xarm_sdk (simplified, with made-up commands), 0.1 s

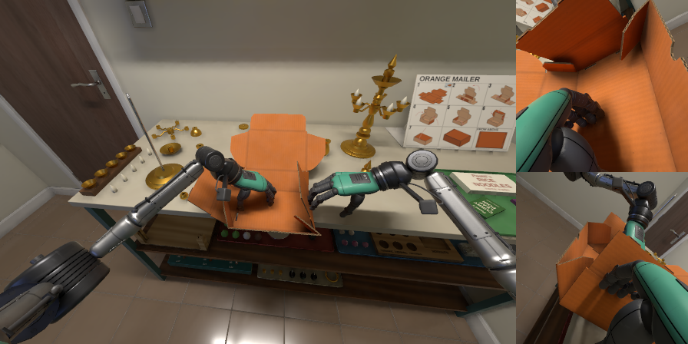R 473 -141 881, -1 30 -95, 1 95 30, 77, tips 15 0 124, 21 92 125, 4 93 125, -12 94 122, -28 95 107. L 504 62 837, 1 -1 -100, -35 94 -1, 75, tips 15 -1 124, 20 -91 126, 4 -90 125, -12 -92 122, -28 -94 107. Base. Head 7 33. Camera 149 9 1288, 75 10 -66, 11 -99 -2
right.set_servo_cartesian([472.9, -141.0, 881.3, 162.3, -0.4, 179.8])
right.set_gripper_position(683)
right.move_thumb(15.2, 0.1, 124.2)
right.move_index(21.4, 91.6, 125.5)
right.move_middle(4.0, 92.9, 124.8)
right.move_ring(-12.0, 94.2, 121.7)
right.move_little(-27.7, 94.7, 107.2)
left.set_servo_cartesian([503.6, 62.5, 836.6, -179.4, 0.6, -159.2])
left.set_gripper_position(660)
left.move_thumb(15.4, -0.9, 124.0)
left.move_index(20.5, -90.9, 125.5)
left.move_middle(3.8, -90.0, 124.8)
left.move_ring(-12.4, -92.4, 121.8)
left.move_little(-27.6, -93.6, 107.5)
base.move(0.0, 0.0, 0.0)
head.move(6.6, 33.2)

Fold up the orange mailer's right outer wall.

right.set_servo_cartesian([456.3, -165.7, 878.0, 157.4, 0.0, 178.8])
right.set_gripper_position(527)
right.move_thumb(15.2, 11.3, 124.2)
right.move_index(21.3, 81.1, 125.5)
right.move_middle(3.9, 82.7, 124.8)
right.move_ring(-12.0, 84.1, 121.7)
right.move_little(-27.6, 84.3, 109.3)
left.set_servo_cartesian([502.8, 63.4, 829.2, -179.2, 0.2, -159.4])
left.set_gripper_position(653)
left.move_thumb(15.4, -2.9, 124.5)
left.move_index(20.5, -91.0, 125.5)
left.move_middle(4.1, -90.5, 125.1)
left.move_ring(-12.5, -91.9, 121.8)
left.move_little(-27.6, -93.9, 108.1)
